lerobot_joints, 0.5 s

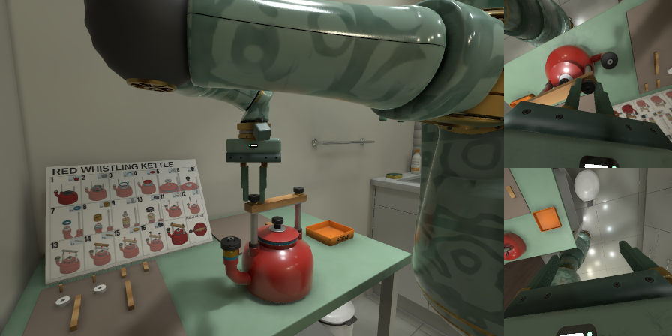R joints 163 52 -137 110 -87 109 -172, 381 -297 411, 3 1 -100, -1 -100 -1, 110. L joints 107 72 -100 128 -120 108 165, 357 308 221, 0 0 -100, 59 80 0, 24. Torso joints 390. Base. Camera -42 570 345, 83 -54 -13, -54 -84 0
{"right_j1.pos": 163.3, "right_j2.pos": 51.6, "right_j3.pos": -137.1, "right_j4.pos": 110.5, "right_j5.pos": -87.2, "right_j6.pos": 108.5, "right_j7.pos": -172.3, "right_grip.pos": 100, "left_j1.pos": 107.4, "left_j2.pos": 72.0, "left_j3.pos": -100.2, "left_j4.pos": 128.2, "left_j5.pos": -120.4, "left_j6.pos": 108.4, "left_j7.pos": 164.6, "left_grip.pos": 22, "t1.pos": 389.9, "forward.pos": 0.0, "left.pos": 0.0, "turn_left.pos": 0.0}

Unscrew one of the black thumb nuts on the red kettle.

{"right_j1.pos": 163.3, "right_j2.pos": 51.6, "right_j3.pos": -137.1, "right_j4.pos": 110.5, "right_j5.pos": -87.2, "right_j6.pos": 108.5, "right_j7.pos": -172.3, "right_grip.pos": 100, "left_j1.pos": 109.3, "left_j2.pos": 71.6, "left_j3.pos": -102.3, "left_j4.pos": 127.9, "left_j5.pos": -119.3, "left_j6.pos": 107.7, "left_j7.pos": 117.7, "left_grip.pos": 35, "t1.pos": 389.9, "forward.pos": 0.0, "left.pos": 0.0, "turn_left.pos": 0.0}
